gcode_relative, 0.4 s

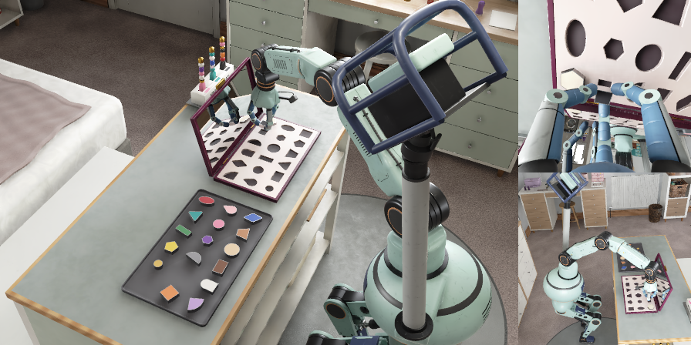R 523 -309 54, 0 -1 -100, 28 96 -1, 24, tips 0 -20 146, 18 10 146, -18 9 146. Base. Camera -97 1076 1272, 30 -66 -69, -90 -44 2

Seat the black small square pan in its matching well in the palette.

G91 G1 X2.5 Y1.7 Z-14.3 A0.0 B0.0 C0.3 S9.4
